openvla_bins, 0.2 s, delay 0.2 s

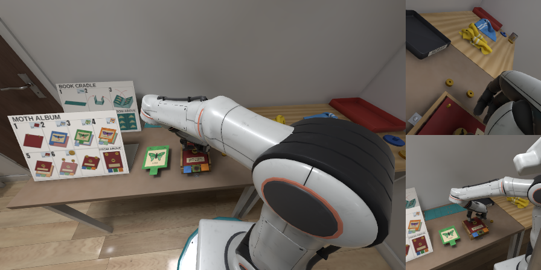R -23 66 649, 0 70 72, 98 -13 12, 21, tips 24 37 154, 24 96 156, 9 62 105, -14 57 94, -31 56 84. Base. Camera 594, 0 -71 -70

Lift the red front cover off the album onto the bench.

127 128 128 128 129 130 39 128 128 128 128 128 128 128 128 128 128 128 128 128 128 128 128 128 128
